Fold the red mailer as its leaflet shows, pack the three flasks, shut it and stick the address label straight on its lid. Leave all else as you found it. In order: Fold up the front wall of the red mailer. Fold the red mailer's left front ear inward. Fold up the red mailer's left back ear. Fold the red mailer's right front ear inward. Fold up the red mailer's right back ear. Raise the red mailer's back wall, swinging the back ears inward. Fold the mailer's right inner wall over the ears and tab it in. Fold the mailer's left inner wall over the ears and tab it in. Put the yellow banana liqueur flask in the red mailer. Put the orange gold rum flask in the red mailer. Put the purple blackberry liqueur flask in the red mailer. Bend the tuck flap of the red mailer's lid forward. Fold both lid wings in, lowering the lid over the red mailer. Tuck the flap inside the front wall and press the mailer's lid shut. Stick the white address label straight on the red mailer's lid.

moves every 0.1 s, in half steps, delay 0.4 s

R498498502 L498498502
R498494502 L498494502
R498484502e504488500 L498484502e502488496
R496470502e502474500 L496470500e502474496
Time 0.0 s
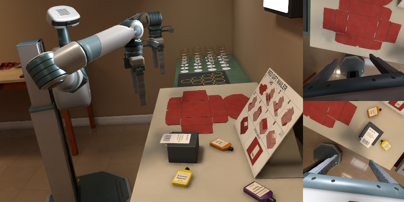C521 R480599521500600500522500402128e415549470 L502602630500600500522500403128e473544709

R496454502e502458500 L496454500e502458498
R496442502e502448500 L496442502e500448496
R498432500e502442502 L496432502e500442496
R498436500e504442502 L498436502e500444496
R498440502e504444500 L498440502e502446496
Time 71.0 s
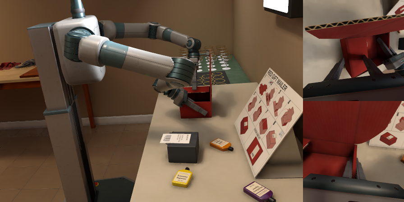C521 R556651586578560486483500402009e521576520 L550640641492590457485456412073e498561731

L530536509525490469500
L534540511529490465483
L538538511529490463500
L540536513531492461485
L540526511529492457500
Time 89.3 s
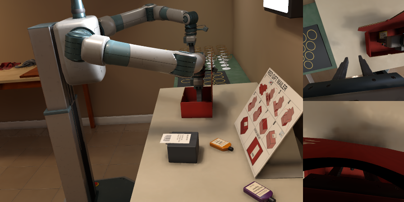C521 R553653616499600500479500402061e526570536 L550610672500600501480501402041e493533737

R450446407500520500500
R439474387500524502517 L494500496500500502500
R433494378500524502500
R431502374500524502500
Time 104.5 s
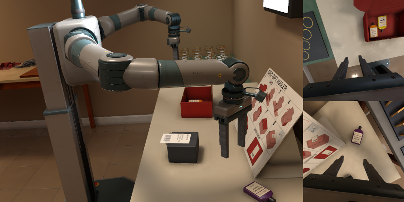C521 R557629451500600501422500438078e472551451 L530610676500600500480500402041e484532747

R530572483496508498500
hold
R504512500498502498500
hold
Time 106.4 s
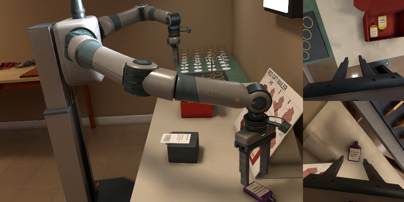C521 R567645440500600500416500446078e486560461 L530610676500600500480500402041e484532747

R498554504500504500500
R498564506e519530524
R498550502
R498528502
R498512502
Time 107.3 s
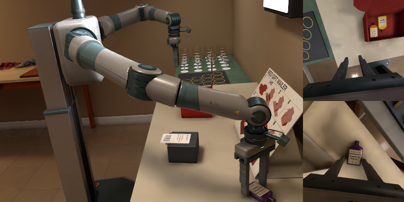C521 R567656440499600500415500447072e489565464 L530610676500600500480500402041e484532747

hold
R498496502
hold
hold
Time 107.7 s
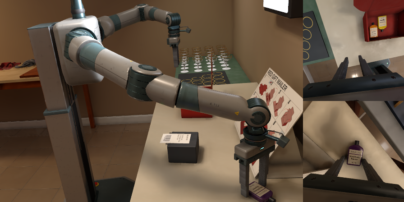C521 R567657440500600500415500447072e489565464 L530610676500600500480500402041e484532747

R498496502500500498492
hold
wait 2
R498482502
R498464502
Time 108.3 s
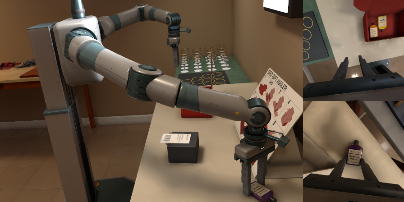C521 R567657441500600500415500447055e488565464 L530610676500600500480500402041e484532747

R498426502
R496390502
R496368504
R490368506e488440480
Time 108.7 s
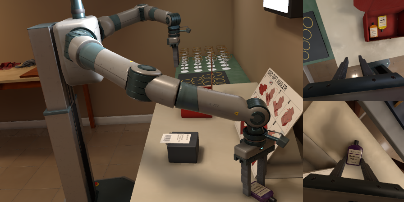C521 R567656441500600500415500447055e488564463 L530610676500600500480500402041e484532747

R474396515500496502500
R455430529500492502500
R437466555500488502500
R432486582500486500500
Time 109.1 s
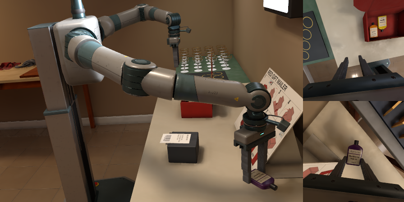C521 R567639441501600500415501447055e484556459 L530610676500600500480500402041e484532747

R439496609502482500500
R451498629502480500500
R463498641502480502500
R469498645502480502500e508496504
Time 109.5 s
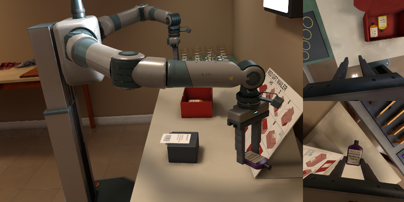C521 R561628446500600499418500443055e474551452 L530610676500600500480500402041e484532747

R469498645502480502500
R469498643502482500500
R469498643502482500500
R469498643502480500500
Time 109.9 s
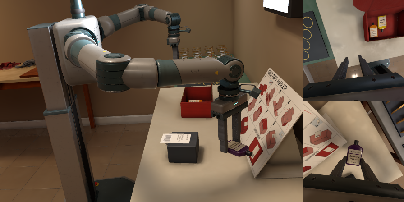C521 R553628466500600499424500435055e470551450 L530610676500600500480500402041e484532747

R469498645500480502500
R469498643500480502500
R469498643500480500500e561504539
R469498643502480500500
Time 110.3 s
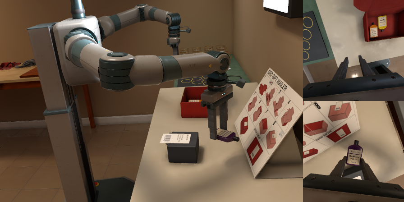C521 R548628490500600500432500427055e473551452 L530610676500600500480500402041e484532747

R469498643502480500500
R469498641502482500500
R469498641502482500500
R469498641500480500500
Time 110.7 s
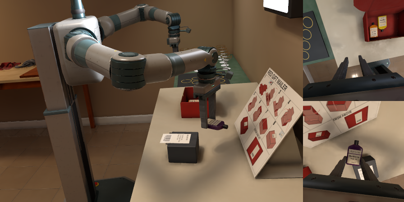C521 R544628513500600499440499420055e482552457 L530610676500600500480500402041e484533747

R469498641500480500500e582510582
R469498641500480500500e582504588
R469498641502480500500
R471500641502480500500
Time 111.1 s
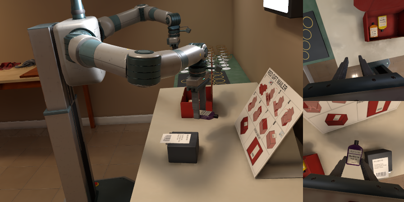C521 R539628536500600500449500414055e494554467 L530610676500600500480500402041e484533747

R479500641502480500500
R487500640500480500500
R501502640500482500500
R511504642500482500500e561510631
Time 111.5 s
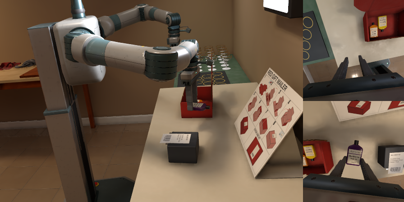C521 R535628560500600499460500408055e508555482 L530610676500600500480500402041e484532747

R519508640502482500500e553506635
R523508631502482500500
R516504594502486498500
R509500552
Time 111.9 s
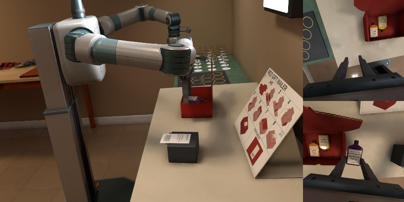C521 R533629583500600499470499405055e519558503 L530610676500600500480500402041e484532747

hold
hold
hold
hold
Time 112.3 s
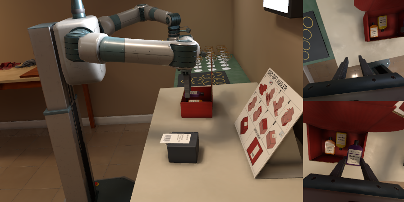C521 R537630603499600499479499402055e525558520 L530610676500600500480500402041e484532747

hold
R498498498
hold
R498500494
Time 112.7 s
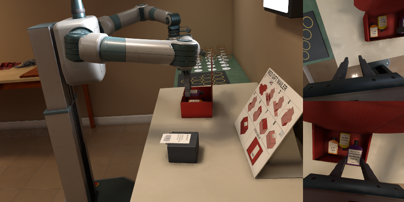C521 R537630604500600500480500402055e525558520 L529610676500600500480500402041e484532747

hold
R500500494
hold
hold
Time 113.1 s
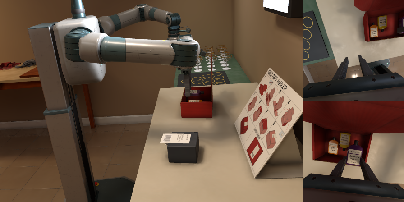C521 R537630604500600500480500402055e525558520 L530610676500600500480500402041e483532747

R498498498
hold
R498512498
R498550498
R498588498
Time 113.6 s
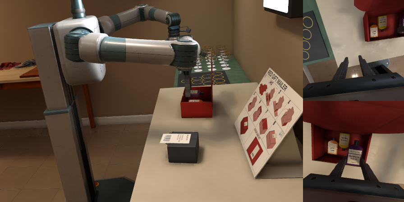C521 R537631603500600500480500402055e525558520 L530610676500600500480500402041e484532747

R498614498
R498612498
R498590498e490550508
R498560498
R498534498
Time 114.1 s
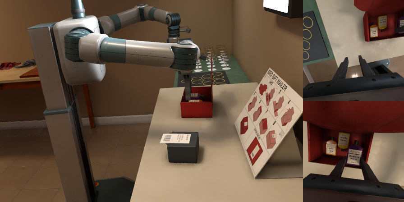C521 R537640603500600500480500402055e524566520 L529610676500600500480500402041e484532747

R498518498
hold
R498500498500500500510
R498498498500500500506
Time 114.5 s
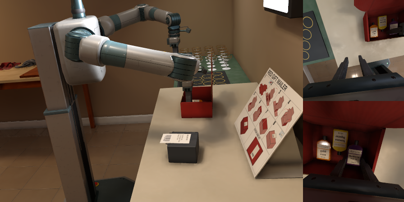C521 R537654604500600500480500402055e523572521 L530610676500600500480500402041e484532747

hold
hold
hold
hold
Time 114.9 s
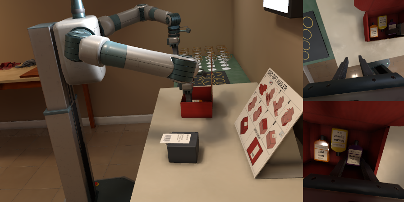C521 R537656603500600500480500402062e522573521 L530610676500600500480500402041e484532747

R500460502
R500422506
R502390508
R500382508
R500378510e514430506
R500384510e512432508
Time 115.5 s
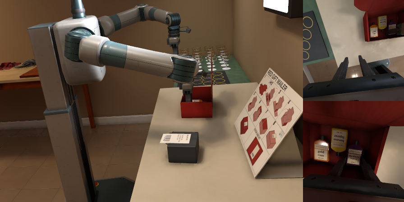C521 R537653604500600500480500402061e523570521 L530610676500600500480500402041e484532747

R498416506e508450506
Re504474504
hold
hold
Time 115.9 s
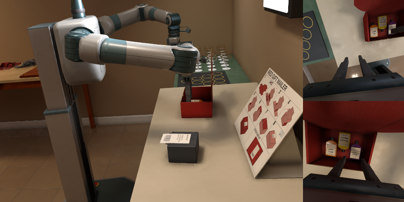C521 R538634605500600500480500402061e525559522 L530610676500600500480500402041e484532747

hold
hold
B498503496
B491511484
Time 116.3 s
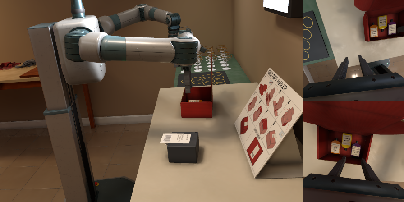C521 R538626606500600500480500402061e526556522 L530610676500600500480500402041e484532747

B482522467
B473533451
B468541441
B465545435
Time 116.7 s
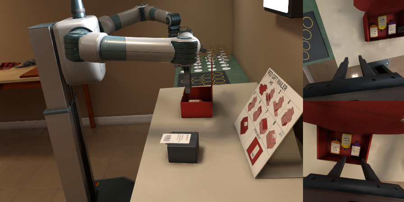C521 R537626605499600500478500402061e523556522 L530610675500600500478500402041e485532747

B465546434
B467543438
B473536447
B480525461
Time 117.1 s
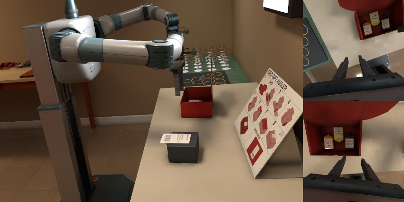C521 R520626598500600500462500408061e494556518 L525609669500600500462500408041e494532747

B488514478
hold
hold
hold
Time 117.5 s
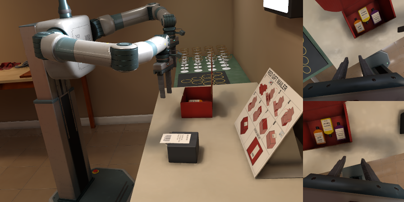C521 R506626596500600500447500415061e466556520 L522610664500600500447500415041e503532745

hold
hold
hold
hold
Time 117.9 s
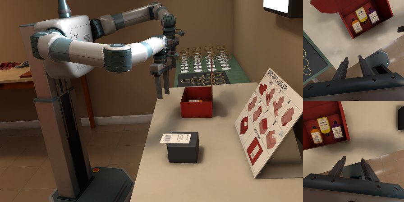C521 R505626594500600500446500416061e464556520 L522610662500600501446500416041e504532745

hold
hold
hold
hold
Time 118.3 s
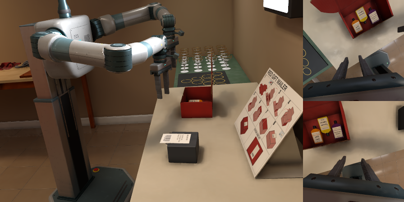C521 R505626595500600500447500416061e464556520 L522610663500600500446500416041e504532745

R512486492500484498500 L534474489498512498460
R526474481502470498500 L569452476496524498500
R537464473502458496500 L599432468494532496500
R539462471502454496500 L609428465494536496500
